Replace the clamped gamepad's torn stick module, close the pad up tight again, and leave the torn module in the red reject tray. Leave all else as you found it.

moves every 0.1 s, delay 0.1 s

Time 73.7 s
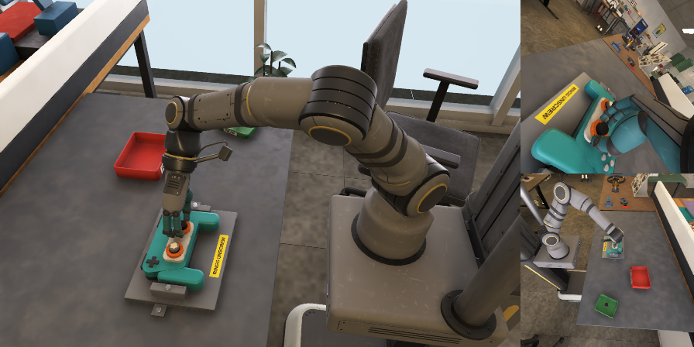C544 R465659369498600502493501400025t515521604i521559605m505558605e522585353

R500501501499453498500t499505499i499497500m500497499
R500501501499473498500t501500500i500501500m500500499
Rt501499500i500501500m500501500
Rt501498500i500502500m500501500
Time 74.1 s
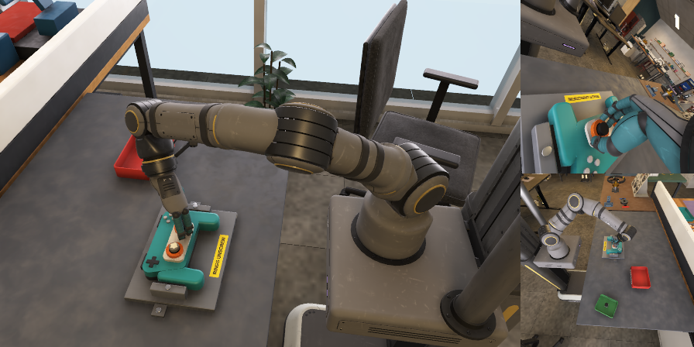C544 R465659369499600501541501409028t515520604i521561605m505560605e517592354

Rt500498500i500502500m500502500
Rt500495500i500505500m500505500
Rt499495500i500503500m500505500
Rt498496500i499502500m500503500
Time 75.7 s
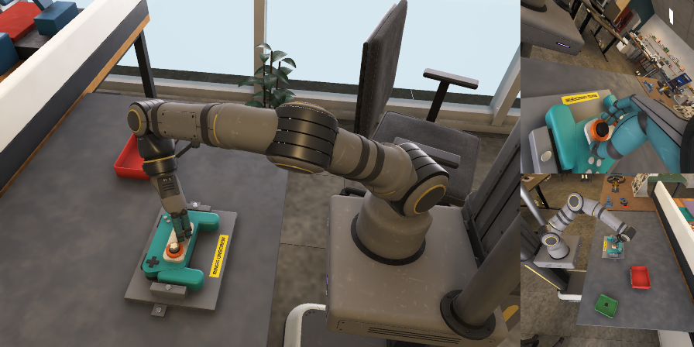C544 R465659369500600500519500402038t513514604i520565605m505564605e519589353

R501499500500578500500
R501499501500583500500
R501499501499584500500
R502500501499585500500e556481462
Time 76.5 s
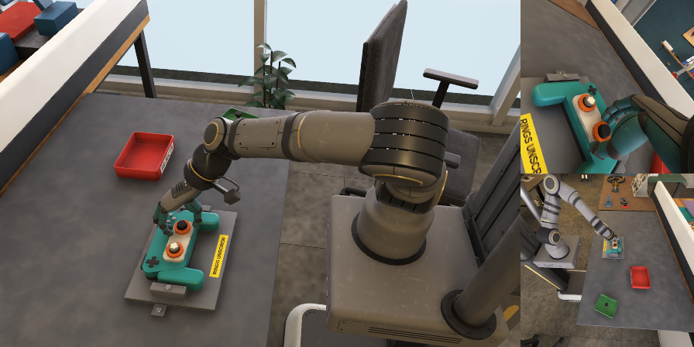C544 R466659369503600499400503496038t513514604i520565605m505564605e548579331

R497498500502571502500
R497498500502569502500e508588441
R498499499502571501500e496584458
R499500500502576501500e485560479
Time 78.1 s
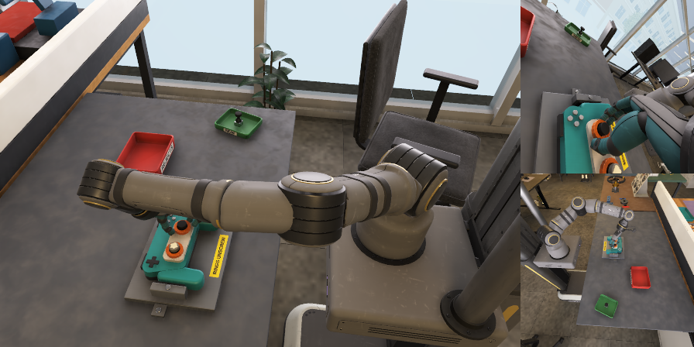C544 R465659369500600500584499554032t513520605i520562606m505565606e520605334

Rt500502500
Rt500505498i499495499m500496499
Rt501509498i499493499m500494499
Rt501509498
hold
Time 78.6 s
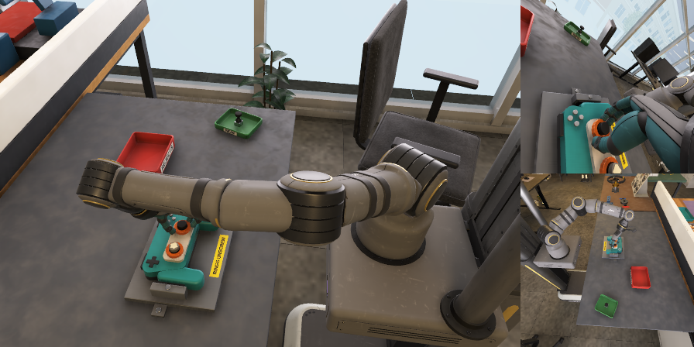C544 R465659369500600500584500554027t513522604i520560605m506561604e520604334

Rt501511497i499493499m500497499
Rt501513496i499492498m500496498
Rt501514496m500495498
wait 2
R500499501500484501500
R500499501500467501500e522486482
R500499500500446501500
R500499500500431500500t501514496i499492498
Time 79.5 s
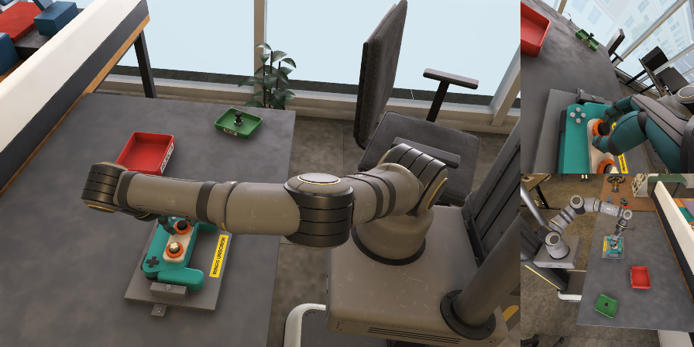C544 R465659369499600500568501573026t512522604i520560605m506562604e525601330

R501498500500421500500t502516495i499491498m499494498e560460476
R501498501501417500500t503518495i499490498m499492498
R501498501501415500500t503519494i499489498m500492498
R501499501501415500500i499490498e552441528
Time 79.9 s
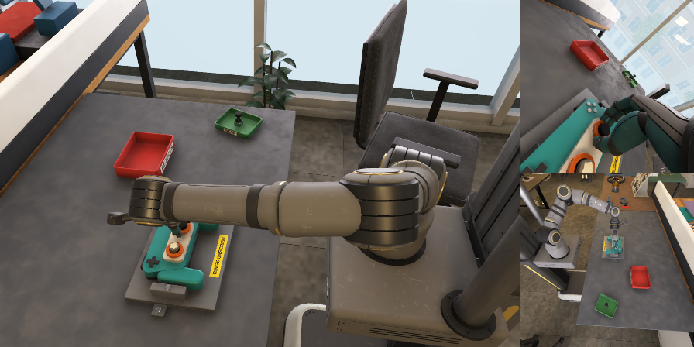C544 R465659369500600498491501600026t512522604i520559605m505561604e543589325

R501499501501415500500
R501500501501417500500
R501501501501431501500
R500500501500447502500
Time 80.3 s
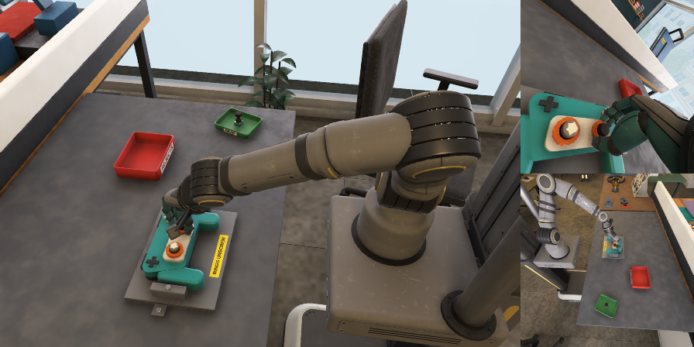C544 R466659369502600500419502558026t513521604i520559605m505560604e553571342

R500500501500461502500
R499500501499468501500
R499499501500470500500
R499499502500472500500
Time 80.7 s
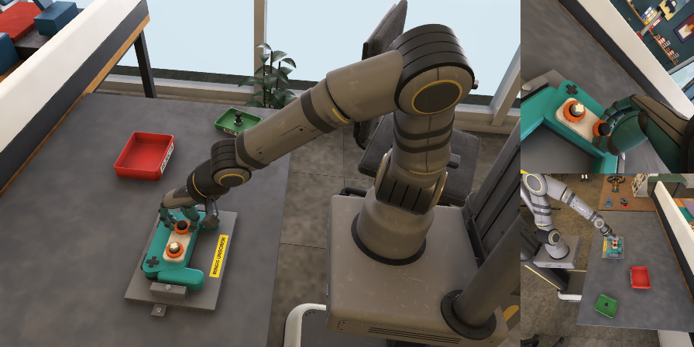C544 R466659369501600500403501522025t513522604i520559605m505561604e553565359

R499498502500473500500
R499499502500475500500
R499499501499476500500
R499499501499476501500
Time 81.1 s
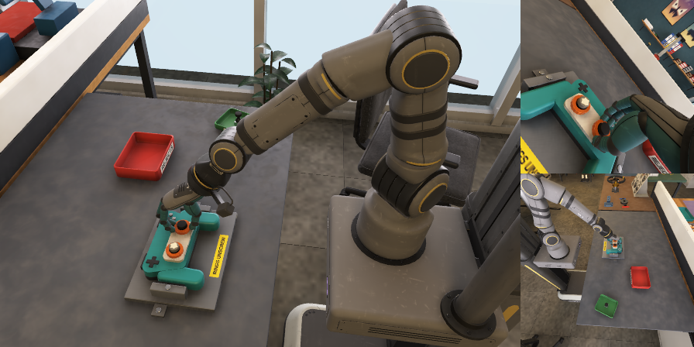C544 R466659369501600501400501495026t513522604i520560605m505561604e553564366

R498499501498476501500
R498499501498476501500
R498499501498473500500e485504495
R498500501499458500500e472510487
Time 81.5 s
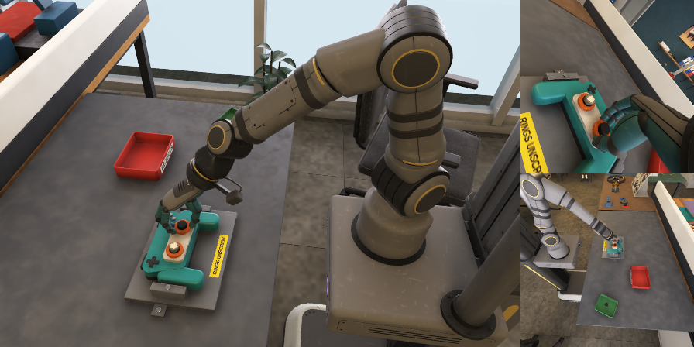C544 R466659369501600500405501470026t513523604i520560605m505561605e551565367

R497500501500441500500e455520476
R497499502500427501500e439534468
R497499502499419501500e430549464
R497499501499416501500t500519494e429561466
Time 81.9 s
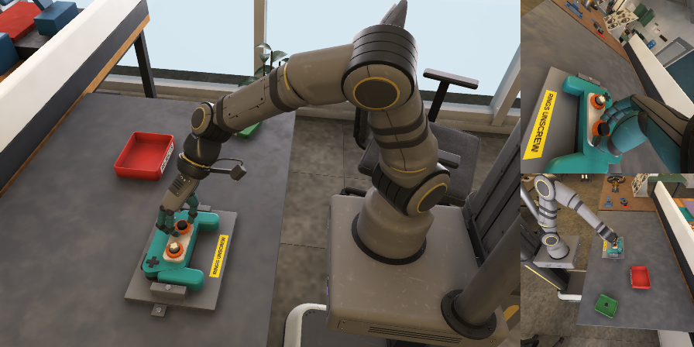C544 R466659370500600501443501418026t514522604i520560605m505561604e536572359

R498499500499416500500e437562479
R498500500499423499500
R499500500499434498500t498514496i499492498m500495499
R499500500499455498500t499505499i500497500m500498500
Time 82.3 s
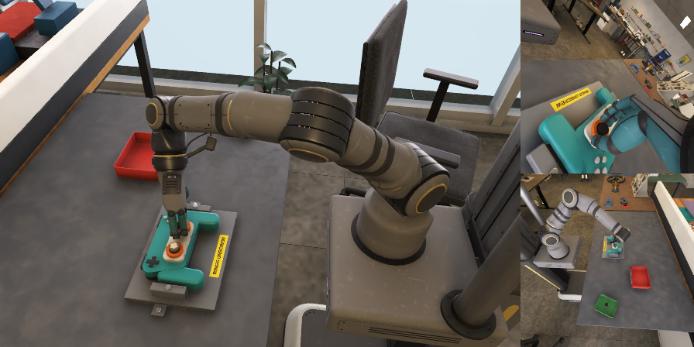C544 R465658370499600501522501403026t514522604i521560605m505561605e519588354

R499500500499474499500t500499500i500501500m500501500
Ri500501500
Rt500499500i500502500m500502500
Rt500498500i500502500m500503500
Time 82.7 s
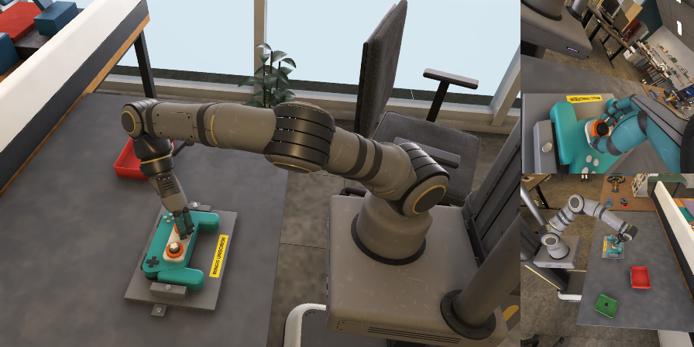C544 R465658370500600500543500410030t515520604i521562606m506562605e516592355

Rt499494500i500504500m500505500
Rt498493500i499503500m500503500
Rt498495500m500501500
Rm500499500
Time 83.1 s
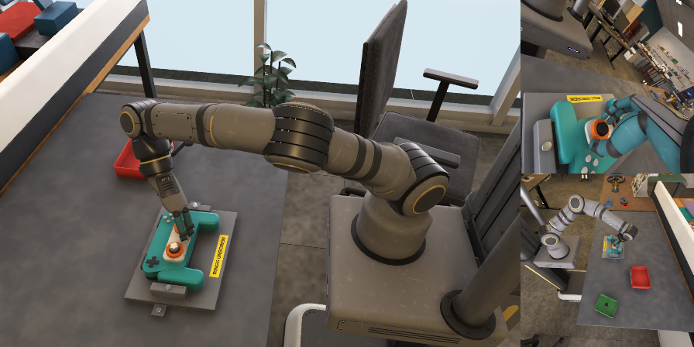C544 R465659369500600500544500410040t513513605i520565606m506566605e516592355

Rt499500500
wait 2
R500494501
R501488501t500499500
R500483500500503500500
R500482499500509500500
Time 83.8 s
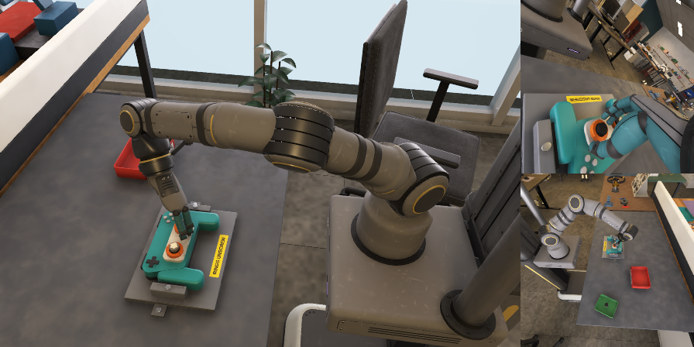C544 R465657370500600500544500410040t513513605i520565606m506565605e517591355

R500487498500523500500
R500492497500538500500
R500496495500552500500
R499498494500562500500
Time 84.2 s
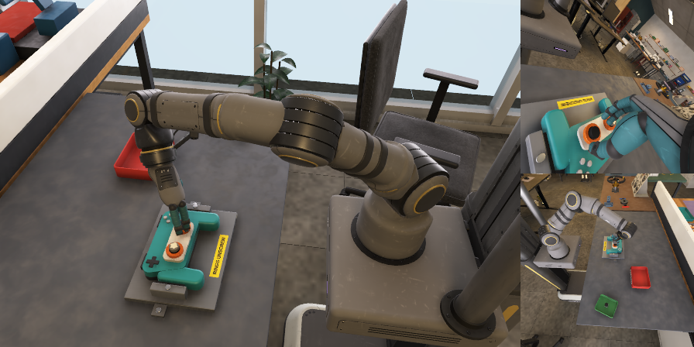C544 R465653369500600500520500402040t513513605i520565606m506565605e522586353

R499499493500568500500
R499499493500571500500
R500499493499573500500
R500500494499573500500
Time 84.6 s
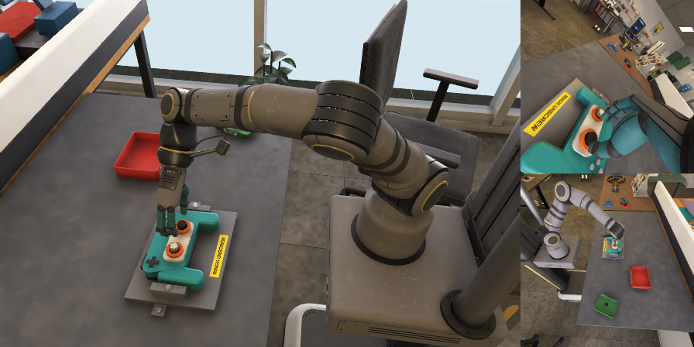C544 R464653366500600501452501412040t513513605i520565606m506565605e535577346

R500500494499573500500
R500500494500572500500
R499499494500572501500e543525440
R498498493501572501500e535549428
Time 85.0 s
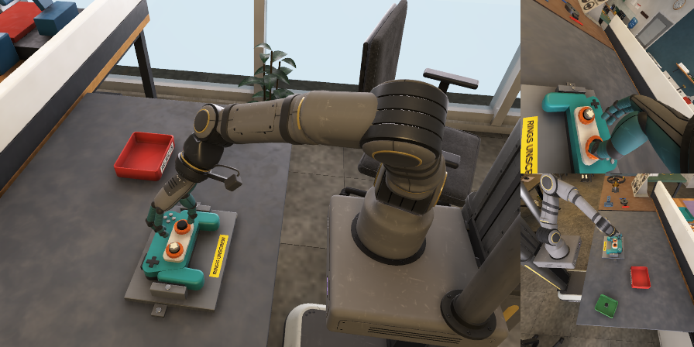C544 R465653364502600500405502470040t513513605i520565606m506565605e550576334

R497497492501572502500e525572424
R497497491502572502500e515585432
R497498492502573502500e503577452
R498500493502573501500e490556474
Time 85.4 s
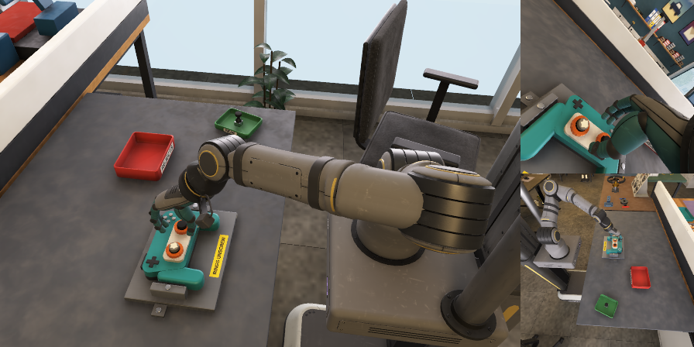C544 R464653362502600498410502544040t513513605i520565606m506565605e555597314

R498500494502574501500e479532492
R498500495502574501500e468511506
R498499495502575501500e457503515
R498498495503574501500e449500523
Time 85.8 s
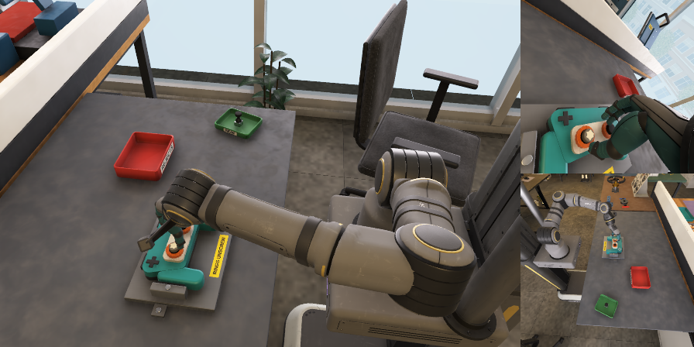C544 R464653359502600498465503594040t513513605i520565606m506565605e548605313

R498498495502574501500e443500530
R499498495502572500500e441499538
R499499496501566500500e446495543
R499500496500557500500e454496542
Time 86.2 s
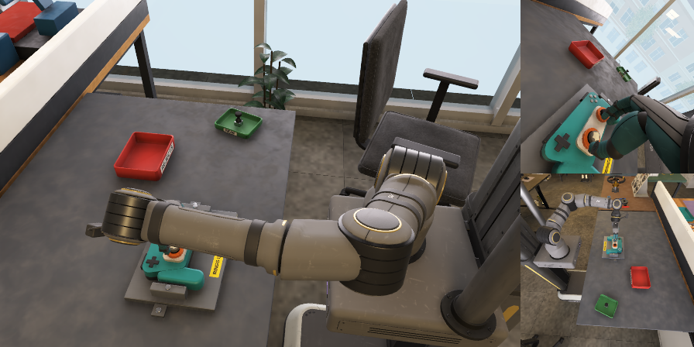C544 R463653357500600500540500592040t513513605i520565606m506565605e531605322

R499505497500541500500e468497533
R500511498499526500500e480498522
R500516500499514500500e489500512
R500516500t500503500i500497500m500498500
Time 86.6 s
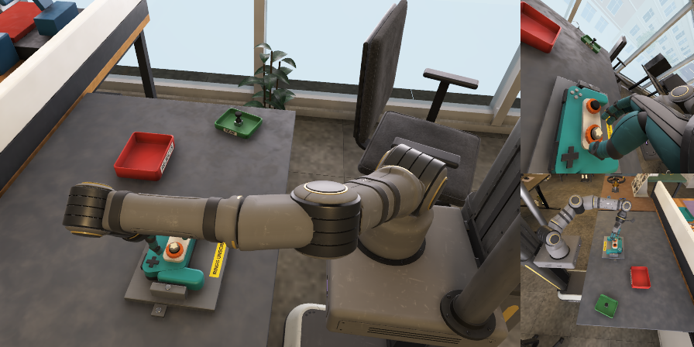C544 R463655356500600501575500566040t513513605i520565606m506565605e523604331

R500512501t500505500i500494500m500495500
Rt500505500
Rt500505500i500494500m500496501
Rt500504500i500499500m500501501
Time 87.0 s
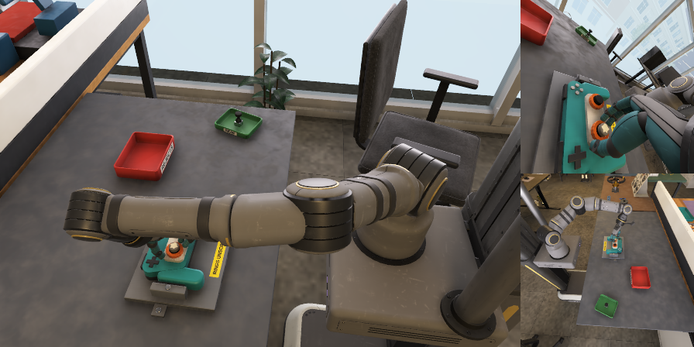C544 R463659356500600500577500563031t513517605i520560606m506561605e522605331

Rt500504500m500501500
Rt500505500
Rt500506499i499494499m500494499
Rt501512496i499489497m499490497
Rt502519494i499486497m499488497
Ri499488497
Rt501516495i498490497m500491497
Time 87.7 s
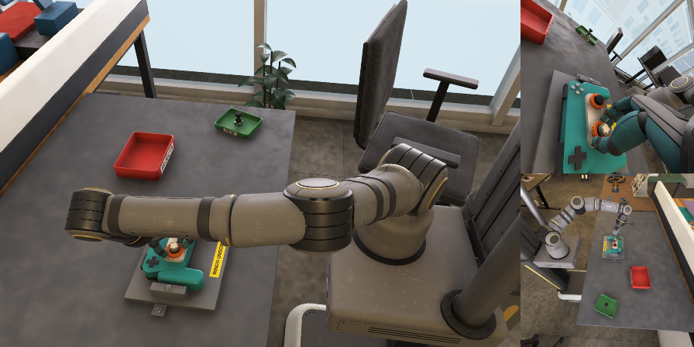C544 R463659356500600500577500563025t513521604i521558605m505560605e522605331

Rt501518495i498489497m500490497
Ri498488497
Rt501519494
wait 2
R499500501500484500500
R499500501500466500500
R499500501500445500500
R499500501500430500500e554468474
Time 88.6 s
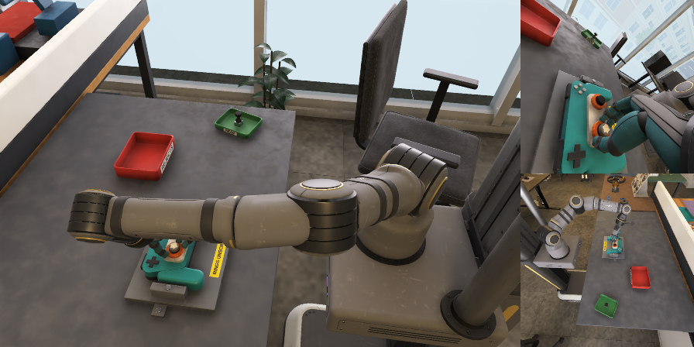C544 R463659356499600500565501576025t512522604i521558606m504560606e527602327

R500500501501421500500
R500500500501416500500
R500501500502415500500e557447510
R501502499502414499500m500490496
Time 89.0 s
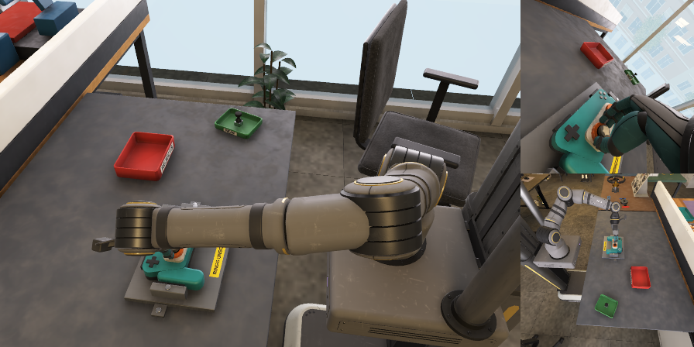C544 R463658356499600498490502600019t511525603i520554605m504558605e546589323

R501503500502414500500
R502504500501417500500t504518494i499493498
R502504500501431500500
R502504500500448500500
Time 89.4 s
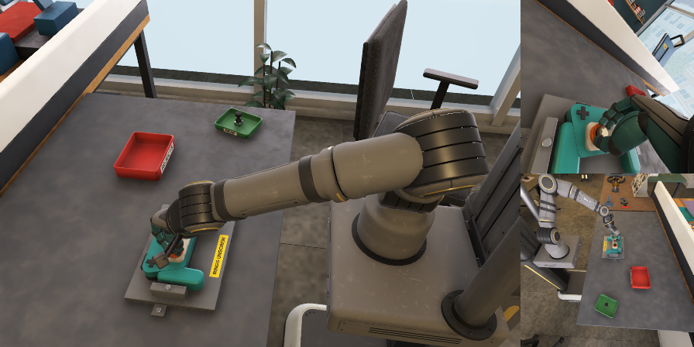C544 R463658355501600499417501556018t512523604i520551604m505556604e554571340

R502504501500461500500
R502504501500468500500
R501504502500470500500
R501504502500472500500
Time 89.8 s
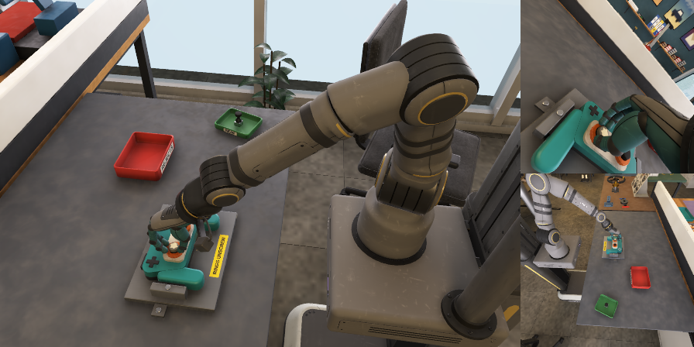C544 R463658355500600499401500515018t512524604i520552604m505556604e552565357

R501504502501473500500
R501504502501474500500
R501504502501474500500
R500504502500474500500
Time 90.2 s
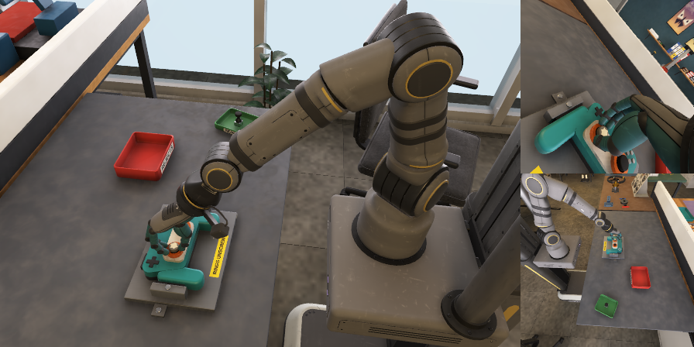C544 R463658355500600500401500487018t512524604i520552604m505556604e551564363

R500504502499473500500
R500504502499473500500
R500504502500467500500e482507493
R500505503500452499500e469515482
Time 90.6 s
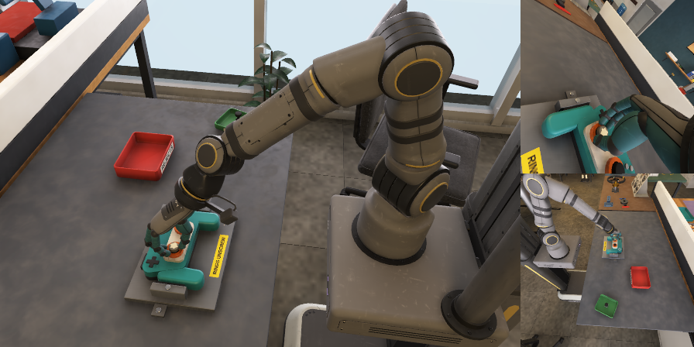C544 R463658355500600500408500460018t512524604i520552604m505556604e549565363

R499505503500436500500e454527470
R499504503500423500500e441542462
R499504503500417501500e435556459
R498504503500415501500e435565464
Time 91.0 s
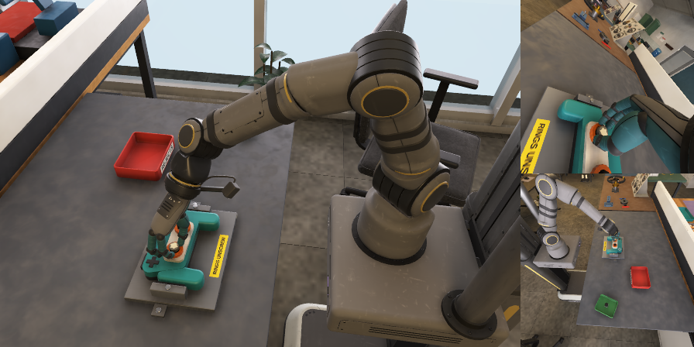C544 R464658355500600500451500413018t513524604i520552604m505556604e534574354

R499505503500418500500e444562479
R499505502500426499500
R499505502500440499500t499517495i498493498m500493498
R499505502500461499500t498508497i499499499m501498499
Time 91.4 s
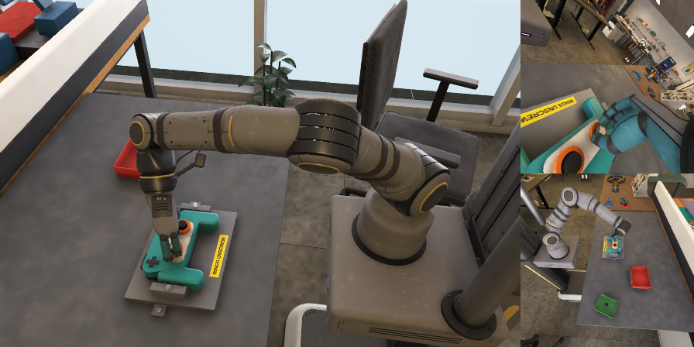C544 R464657356500600500531500405018t515524604i520553605m504556604e520590349

Rt498496500i500507500m501505500
R499505501500491500500t497490501i500511501m501508501
Rt497488501i500512501m500508501
Rt497486501i500510501m500505501
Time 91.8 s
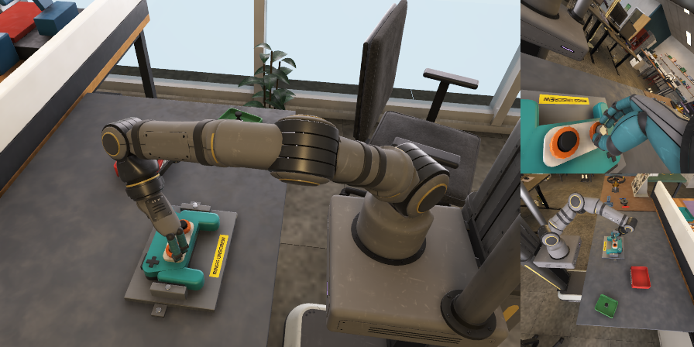C544 R464658356500600500554500416025t515524603i520560605m505562605e518593349

Rt497485501i500503500
Rt497485501i500499500
R499501501500506500500t499497501
R499499501500521500500t500503500i500499500m500499500
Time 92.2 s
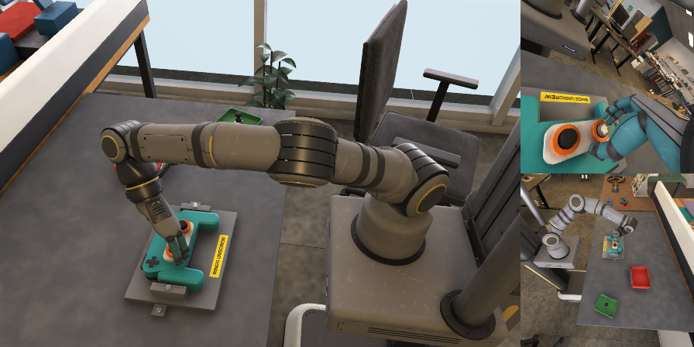C544 R463659356500600500554500416044t512509604i520565605m505565606e517593349

R499499501500539500500t501505500
R500499501500558500500
R500499501500572500500
R501499501499580500500
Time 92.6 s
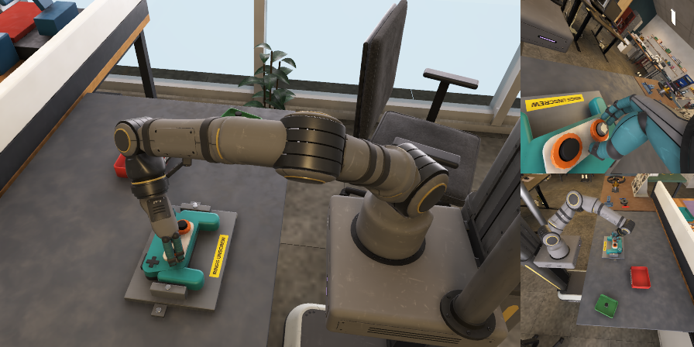C544 R463659356500600501517501401039t513513604i520565605m505564605e524587347

R501499501499583500500
R501499501499584500500
R502500501499585500500
R502500502500585500500
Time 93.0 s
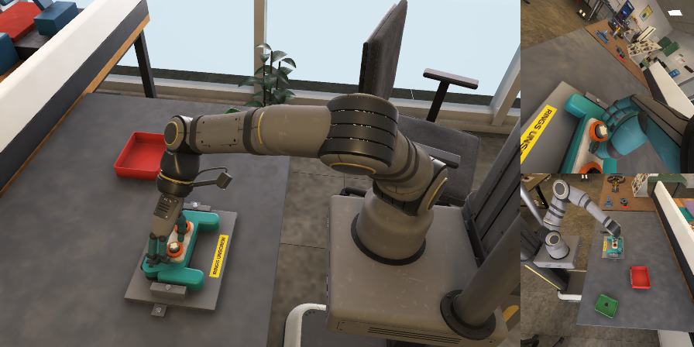C544 R463659355500600501436501423039t513513604i520565605m505564605e540578340

R502500502500583500500
R501499501500578501500
R499497500501573502500e535557432
R497497499502571503500
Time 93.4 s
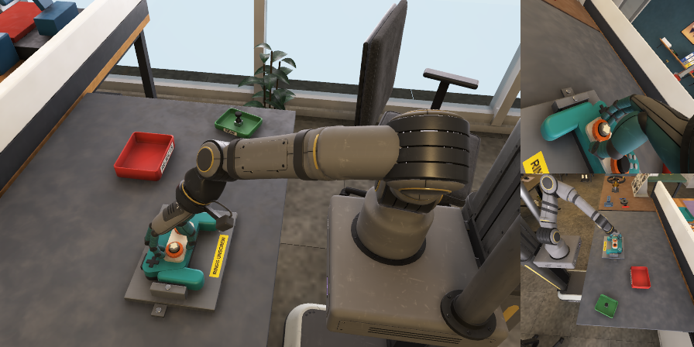C544 R464659356503600499400503499039t513514604i520565605m505564605e554583325

R497497499502572502500
R498499499502575501500e496579461
R499501501502579501500e479551484
R499501502502583501500e464521503
